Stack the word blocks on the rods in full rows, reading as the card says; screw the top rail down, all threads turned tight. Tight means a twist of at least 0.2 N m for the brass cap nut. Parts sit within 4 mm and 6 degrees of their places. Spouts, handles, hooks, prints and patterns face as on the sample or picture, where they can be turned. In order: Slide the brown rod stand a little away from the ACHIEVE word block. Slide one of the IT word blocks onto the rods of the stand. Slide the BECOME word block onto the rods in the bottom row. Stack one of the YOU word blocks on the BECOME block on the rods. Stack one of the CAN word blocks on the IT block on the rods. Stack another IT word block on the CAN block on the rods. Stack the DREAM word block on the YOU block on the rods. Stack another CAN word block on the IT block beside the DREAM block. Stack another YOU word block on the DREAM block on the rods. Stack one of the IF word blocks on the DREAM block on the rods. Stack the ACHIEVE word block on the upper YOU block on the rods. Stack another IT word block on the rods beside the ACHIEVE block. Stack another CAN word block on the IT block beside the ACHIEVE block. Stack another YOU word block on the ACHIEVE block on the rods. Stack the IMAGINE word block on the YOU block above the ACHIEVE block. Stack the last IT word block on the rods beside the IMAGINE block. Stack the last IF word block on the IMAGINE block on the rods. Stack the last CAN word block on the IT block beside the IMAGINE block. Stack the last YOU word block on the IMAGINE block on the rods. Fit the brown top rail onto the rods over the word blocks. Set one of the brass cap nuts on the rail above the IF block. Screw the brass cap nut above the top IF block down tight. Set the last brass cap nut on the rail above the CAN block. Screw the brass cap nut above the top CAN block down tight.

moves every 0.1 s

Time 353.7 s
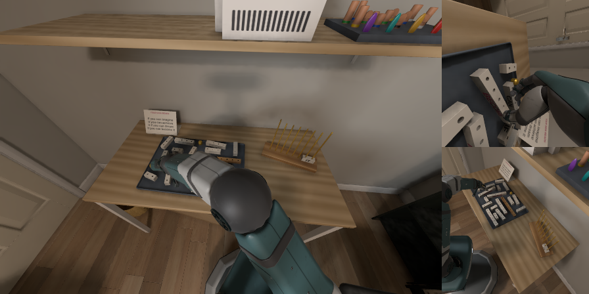C549 R433656355509578562400508505034t515523624i524571625m506571626e508561272 E535549

hold
R501505500
R502510500
R501513500
R501513501
R500513500
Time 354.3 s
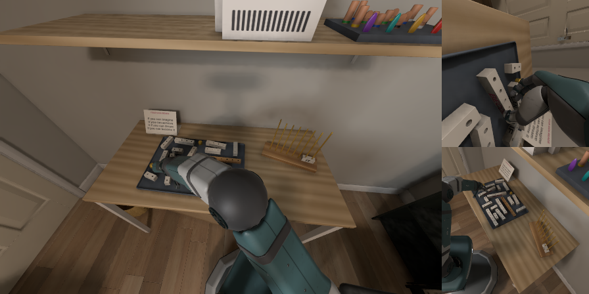C549 R433660355509578562400508505034t515523624i524571625m506571626e507563274 E535549

R500512500
R500509500
R500506500
hold
hold
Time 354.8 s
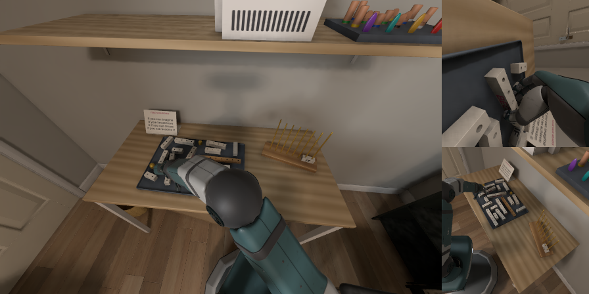C549 R433665355509578562400508505034t515523624i524571625m506571626e506565275 E535549

hold
Rt500505500i500496500m500494500
hold
Rt500505500i500495500m500494499
Rt500504500i500495500m500494499
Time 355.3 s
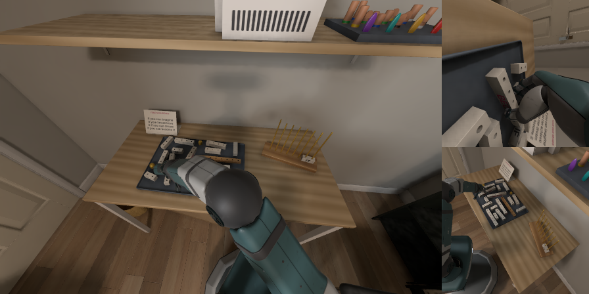C549 R433665355509578562400508505025t515527624i524567625m506566626e506565275 E535549

R501500500t500504500i500495500m500494500
Rt500499500i500495500m501500500
Ri500497500m500501500
Rt500506499i500499500m500497499
Rt501511497i500498499m500495498
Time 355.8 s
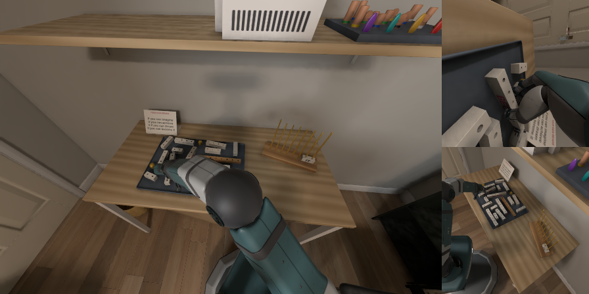C549 R434665355509578562400508505022t515527625i524563626m506564626e506565275 E535549

Rt501509498i500499499m500496499
Rt501508498i500498499
Rm499496498
Ri499497499
Rt500508498
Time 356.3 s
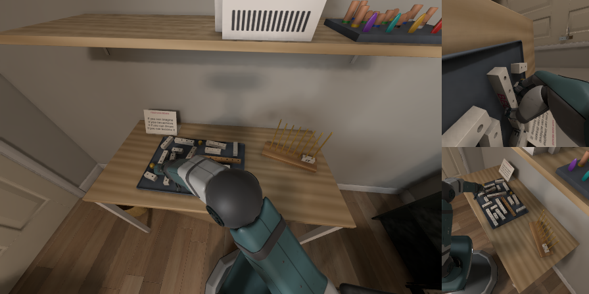C549 R434665355509578562400508505021t515528624i524564625m506563625e506565275 E535549

hold
R500495500i500496499
R500486499m500495499
R505479500500501500500t500509498
R513476501500502500500
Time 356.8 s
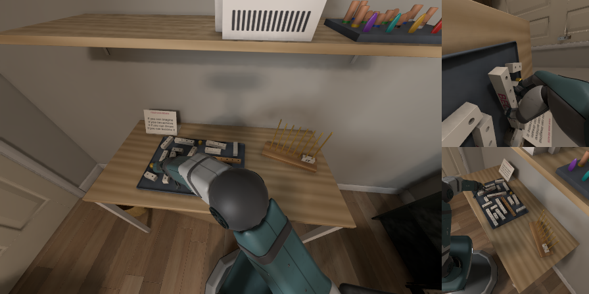C549 R435659355510578562400508506020t515528624i524564625m506564626e508562274 E535549

R525478503499504501500t500510498m500494498
R537481505499506501500i499495499
R546487506499508501500
R550493506499508501500
R553497505499509501500
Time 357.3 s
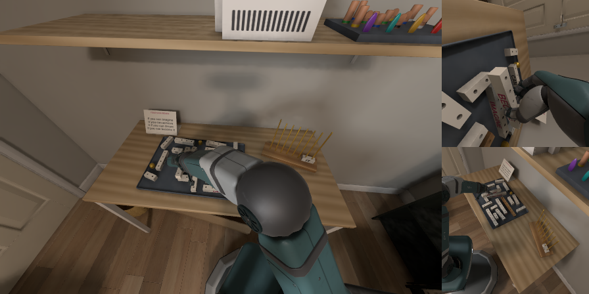C549 R453652357515579560402506516020t515528624i524563625m506563626e518553270 E535549

R555499504499509501500
R556499504499510501500
R556499503499510501500
R557499502499510501500
R557498501499511501500
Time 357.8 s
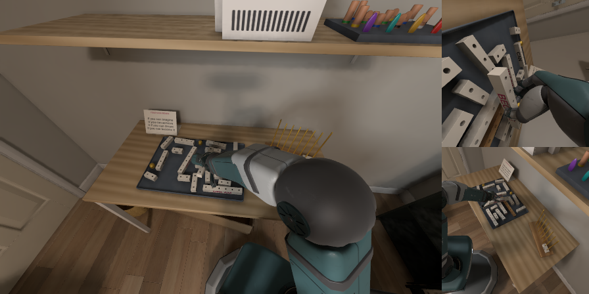C549 R484652357524580555407504535020t515528624i524563625m506563626e530546266 E535549

R557498500499511501500
R557499499499511501500
R558499498500512501500
R558499498500512501500
R557501497499512501500
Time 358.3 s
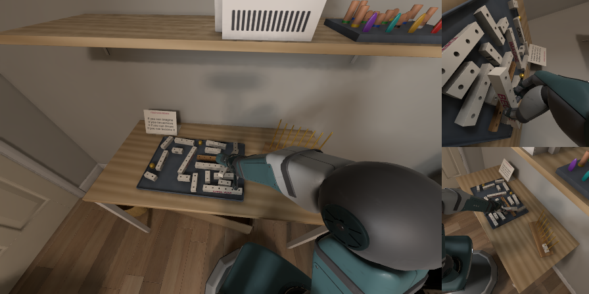C549 R513651356533581548416502554020t515528624i524563625m506563626e540541261 E535549

R557504495499513501500
R557505494500513501500
R557505493500513501500
R556504493500513501500
R554504492499513501500
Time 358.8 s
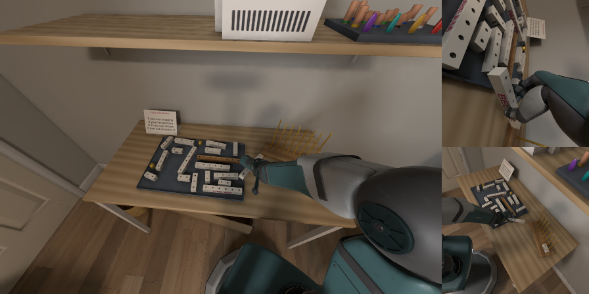C549 R541654351541583539431500572020t515528624i524563625m506563626e548539258 E535549

R548507493500512501500
R539511494500509500500
R527516496500506500500
R515521497
R506520499500501500500
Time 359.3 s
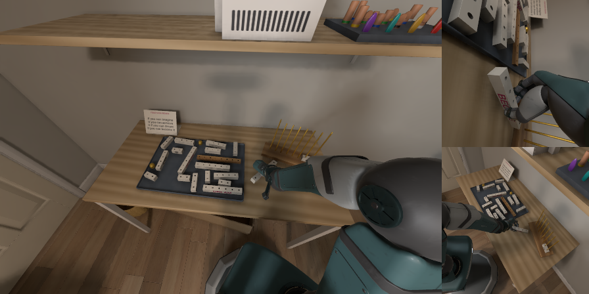C549 R555662348544583533440500580020t515528624i524563625m506563626e552541262 E535549

R502514500
R501509500
R501507500500500500500
R500505500
R500503500
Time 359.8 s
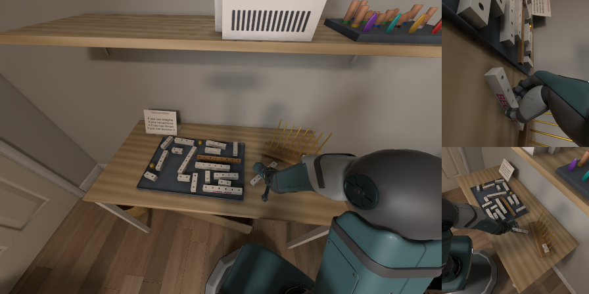C549 R556666349545583534440500580020t514529624i524563625m506563626e553543267 E535549

hold
hold
hold
R500500500
hold
hold
hold
R500500500
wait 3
R500500501497504504500t501507498i500497499m500495498
R501499501494509509500t500502500i500499500m500499500
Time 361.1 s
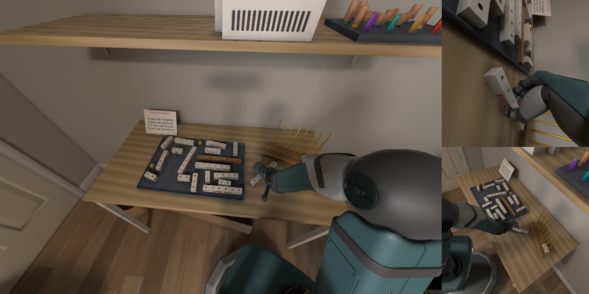C549 R556666349544584531442500581020t514528624i524563625m506563626e553543267 E535549

R502499502493513512500t500499500i500502500m500501500
R502499502492516514500t500498500i500503500m500503500
R502499503492519516500i500503500
R502499503493520516500t501499500
R503499502495521516500
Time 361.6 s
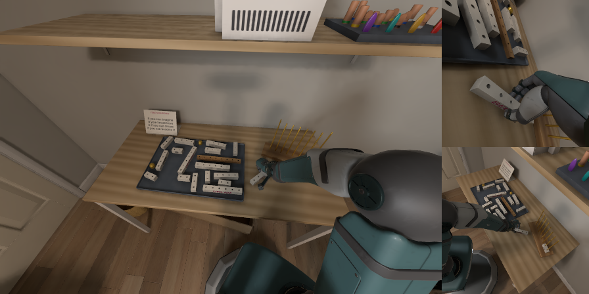C549 R556666349526596509468500595026t514525625i524566625m507567626e554543267 E535549

R503500501497521516500
R503500501498521515500
R503500500498520514500
R503500500499518513500
R503500500500516511500t502502499m499498499
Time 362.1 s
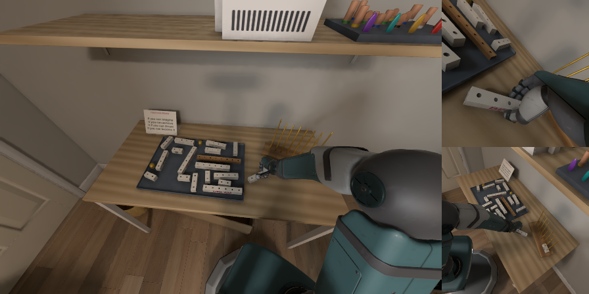C549 R556666349501600500504500600028t514524625i524566625m507568626e555543267 E535549

R503500500500513509500
R502500500500511507500t501503499m499498500
R502500500500507504500m500498500
Rt501503500i500498500m500498499
R501500500500500500500t501507499i500497499m500496498
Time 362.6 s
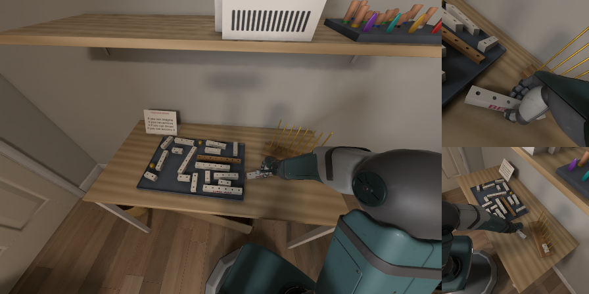C549 R557666349490600500520502598027t515525624i524566625m506567626e556543267 E535549

Rt501509499i499496499m500495498
Rt500505499i500498499m500497499
R500499499t500499500i500501500m500500501
Rt499496500i500503500m500502500
Rt500494500i500505501m500504500
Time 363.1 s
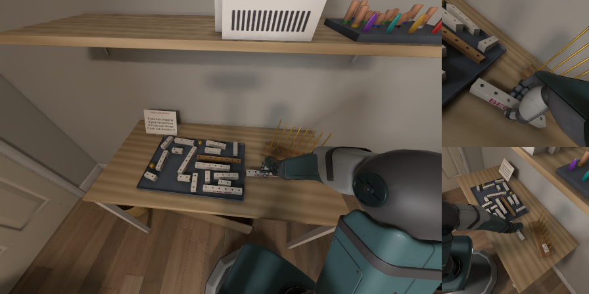C549 R557666349490600501520501598025t515526624i524565625m506567626e556543267 E535549

Rt500495500m500504500
Rt500498500i500505500m500504500
Ri500503500
R500499500
R500493500
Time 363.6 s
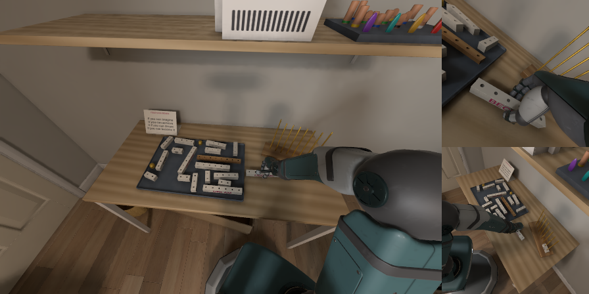C549 R557666349490600500520501598034t515522624i524571625m506572625e556543267 E535549

R500487500
R500486500
R500488500
R500493500
hold
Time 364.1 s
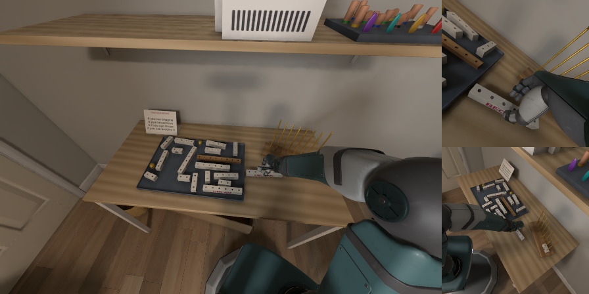C549 R557660349490600501520501598034t515522624i524571625m506572625e555541262 E535549

hold
hold
Rt498503501i499506501m498497501
Rt498506500m498494498
Rt499506500i499506501
Rt500508499i498506500m500494498
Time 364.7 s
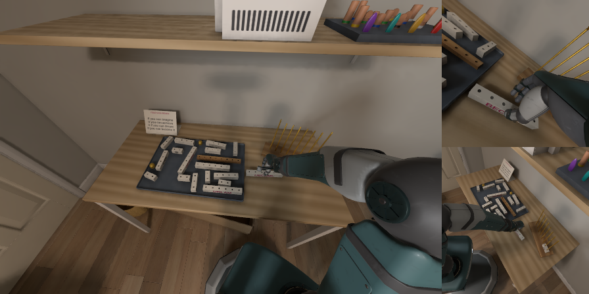C549 R557660349490600500520501598030t514527624i523577626m504567624e555541262 E535549

Rt501507499i498506500m501494498
Rt501507499i498506500m501494498
Rt501507499i499506500m500495498
Rt501506499i500506499m500495497
Rt501506499i500506499m500495497
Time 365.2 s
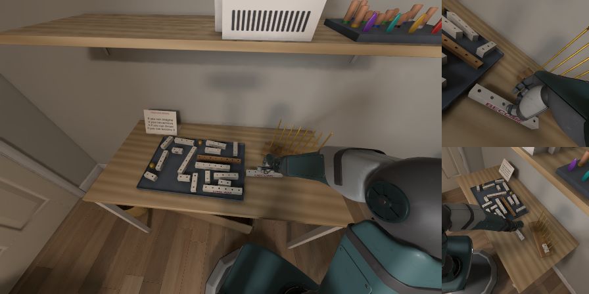C549 R557660349490600500520501598020t515537623i520586626m505558621e555541262 E535549

Rt501506499i500506499m500495497
Rt501506499m500495497
Rt501506499i500503500m500495497
R500498499t501506499m500495497
R501492498501499499500t501505499i500502500m500495497
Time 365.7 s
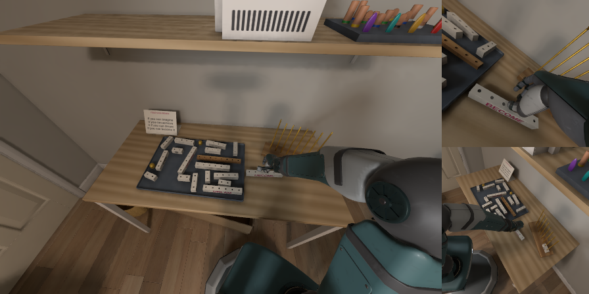C549 R557660349490600500520501598012t517545622i520592625m505552617e555541262 E535549

R501486496504498498500m500495497
R501486491508495496500i500502500m500495496
R502490487511493493500m500495496
R502496486512493492500m500496496
R502500487512493492500i500501500m501496496
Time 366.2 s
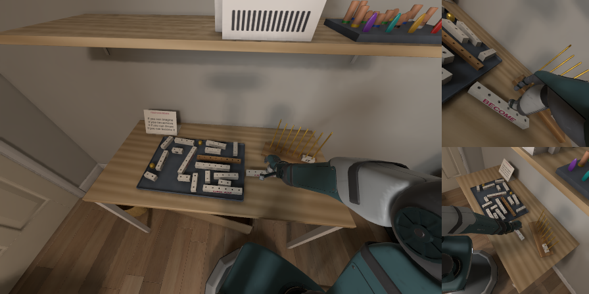C549 R558654345498599512512488599007t518548621i521595625m504545612e555537254 E535549

R501508489510495493500m501496496
R501515492507496495500i500501500m500496496
R501516496504498497500i500501500m501496496
R500512498m500496496
R500506499i500501500m500496496
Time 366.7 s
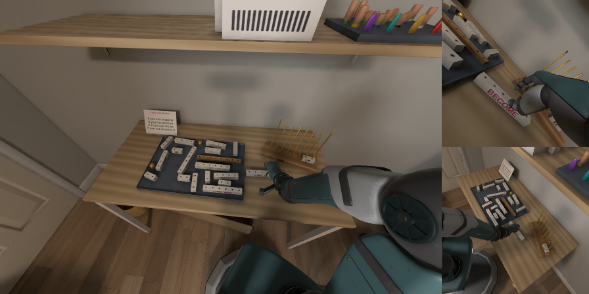C549 R558659341506596526503474597006t518548621i521596625m505542608e555539258 E535549

Ri500501500m500496496
Rm500496496
Ri500501500m500496496
R500501500m500495495
R499506502m500495495
R499512503m500495495
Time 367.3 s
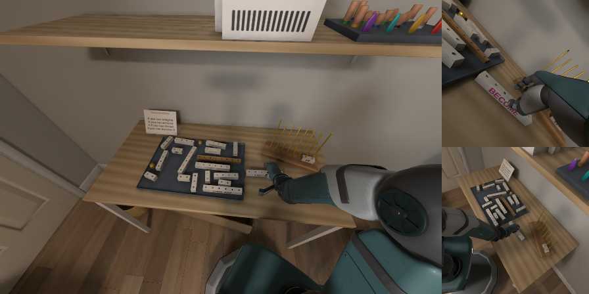C549 R558661342505596526503474597005t518548621i521598625m505538605e555540260 E535549

R499516503500500501500m500495495
R499516501m500495495
R500513500m500496494
R500508500500500500500m500496494
R500504500m500496494
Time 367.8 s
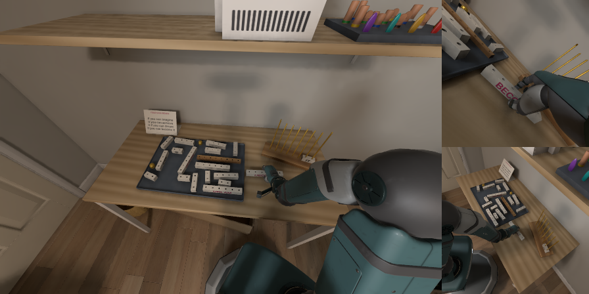C549 R558668342505597526503474597003t519549621i521598625m505535601e556543268 E535549

Rt498502499m500496494
Rt497502499m500496494
Rt496501499m500496494
Rt496503498i501497500m501499496
Rt497502499i501492501m500496494
Rt500514492i501492501
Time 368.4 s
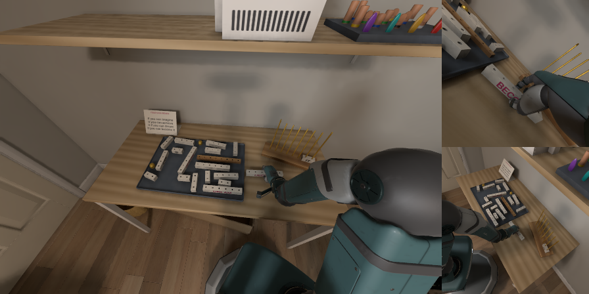C549 R558669342505597526503474597000t518551619i521595626m505533598e556543268 E535549

Rt502513492i500492501m500496494
Rt502513491i500492500m500496494
Rt502513491m500497494
Rt502513491m500497494
Rt501512491i500492501m500497494
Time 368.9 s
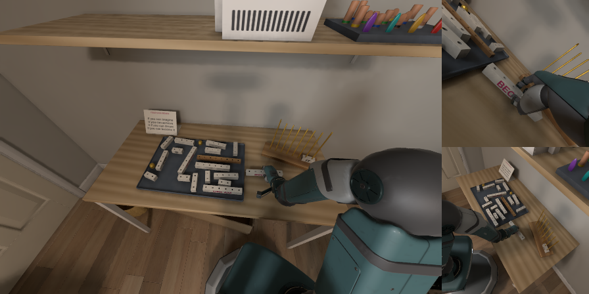C549 R558669342505597526503474597000t520558615i522592626m505531592e556543268 E535549

Rt501512491m500497494
Rm500497494
Rt500510493i499490501m500497494
hold
hold
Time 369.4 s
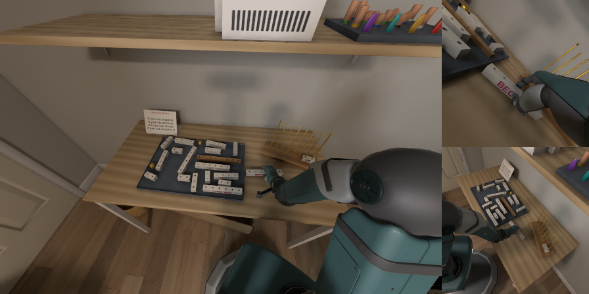C549 R558669342505597526503474597000t520560613i522593626m505528586e556543268 E535549

R500501500500502503500
R499501500500505506500
R499501500501507508500
R498501499501508510500
R498501499502510512500
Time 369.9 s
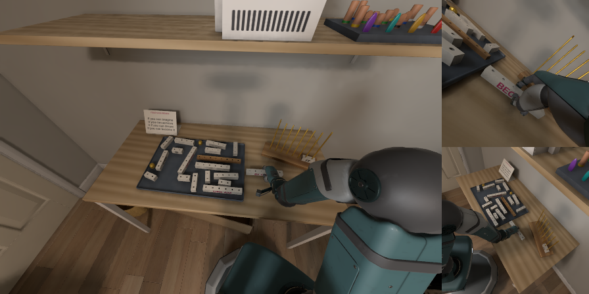C549 R557669342497596526515474596000t519560613i522593626m505528586e556544269 E535549

R498501499502510513500
R498501499503510512500
R498501500503508511500
R499501500502507509500
R499499500502505507500
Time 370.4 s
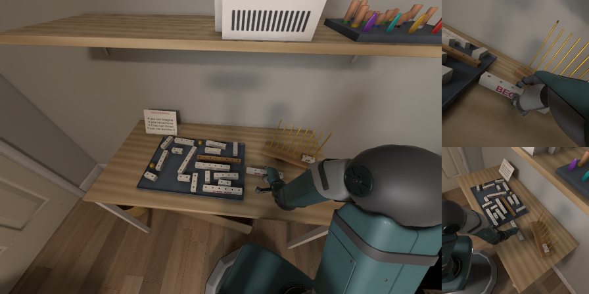C549 R555669343482593532535475590000t519561613i523593626m505528586e556545271 E535549

R500492500
R500483500
R503473503500501500500
R506466506
R511459511500502499500
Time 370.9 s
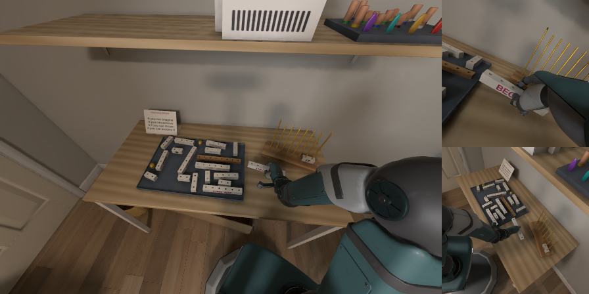C549 R556659344480592534538475589000t519561613i523593626m505528586e556540261 E535549

R514454515501502498500
R516452516501502498500
R517452517501502498500
R517452517500502498500
R517452516500502498500
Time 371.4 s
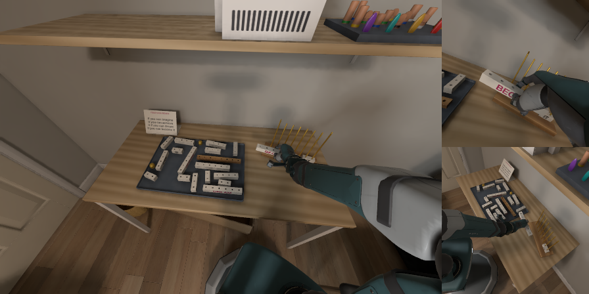C549 R564635352484592535541473587000t519561613i523593626m505528586e555535244 E535549

R518452516501502498500
R517453516501502498500
R517454515501502499500
R517457514501502499500
R517464515501502498500
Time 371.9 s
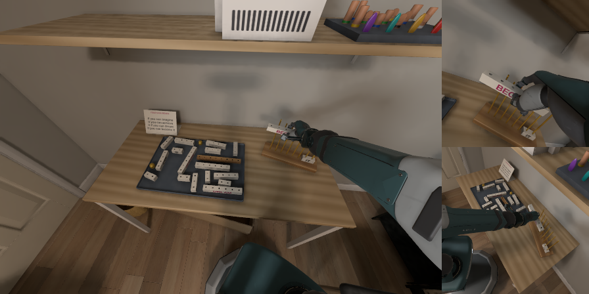C549 R573611360488592537543472586000t519561613i523593626m505528586e555534237 E535549

R518472516501502498500
R522479519500503498500
R525484520501503498500
R524497519501502498500
R520508516501502498500
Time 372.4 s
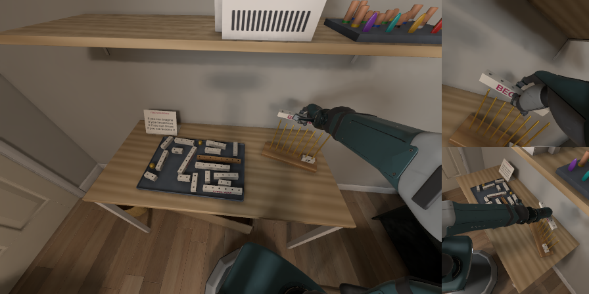C549 R584601370492592538546470584000t519561613i523593626m505528586e557535243 E535549

R513514510
R507514505
R503509501
R501504500
hold
